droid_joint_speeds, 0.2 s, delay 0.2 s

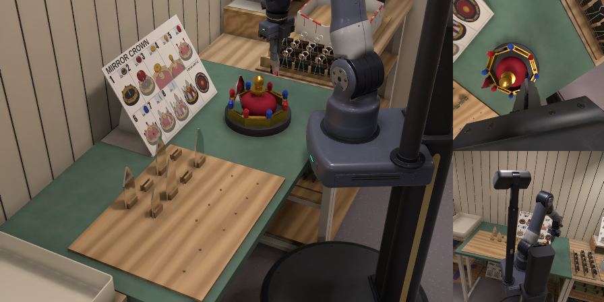R joints 61 23 104 1 53 -9, 239 -316 206, 0 1 -100, -79 -62 -1, 4. Torso joints 578. Base. Camera 455 1448 1119, -3 -81 -59, -100 4 -1

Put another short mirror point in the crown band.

[0.02, 0.21, 0.04, 0.00, -0.25, -0.02, 1.00, 0.000, 0.000, 0.000, 0.00]
